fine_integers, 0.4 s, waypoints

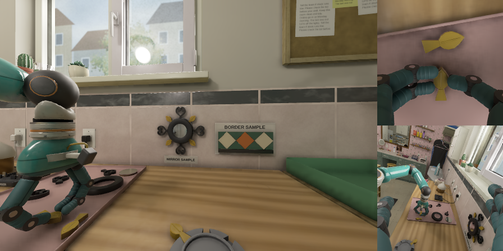R 427 -204 1363, 5 100 -7, 95 -2 32, 126, tips 0 -75 146, 12 74 147, -12 74 147. L 408 282 870, 1 -1 -100, -99 12 -1, 12, tips 0 18 130, 12 -10 130, -12 -14 131. Base. Head 6 0. Camera 193 10 1040, 99 11 0, 11 -99 0
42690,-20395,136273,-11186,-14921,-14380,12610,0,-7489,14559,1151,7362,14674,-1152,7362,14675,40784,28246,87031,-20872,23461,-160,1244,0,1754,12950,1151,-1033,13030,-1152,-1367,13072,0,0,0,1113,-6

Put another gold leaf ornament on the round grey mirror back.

42639,-20390,136303,-11184,-14923,-14383,12610,0,-7487,14559,1151,7360,14675,-1151,7360,14675,42268,23114,91207,-21794,21199,-1885,0,0,1352,12845,1151,-740,12930,-1152,-922,12874,-1,17,1,1113,-8
